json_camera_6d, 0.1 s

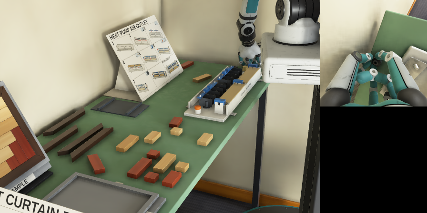R 443 -198 2117, 26 63 73, -82 54 -18, 21, tips 0 -16 147, 18 -5 148, -12 -17 93, -11 15 148, -15 -5 146. Base. Camera 688, -3 -92 -40
{"arm": {"position": [0.443, -0.198, 2.117], "rotation": [0.509, 0.552, -0.661, -0.820, 0.544, -0.177], "gripper": 0.021, "thumb": [0.000, -0.016, 0.147], "index": [0.018, -0.005, 0.148], "middle": [-0.012, -0.017, 0.093], "ring": [-0.011, 0.015, 0.148], "little": [-0.015, -0.005, 0.146]}, "base": [0.000, 0.000, 0.000]}

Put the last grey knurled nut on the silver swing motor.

{"arm": {"position": [0.444, -0.200, 2.116], "rotation": [0.509, 0.550, -0.662, -0.819, 0.546, -0.176], "gripper": 0.019, "thumb": [0.000, -0.017, 0.147], "index": [0.011, -0.001, 0.144], "middle": [-0.012, -0.017, 0.093], "ring": [-0.007, 0.013, 0.147], "little": [-0.015, -0.005, 0.146]}, "base": [0.000, 0.000, 0.000]}
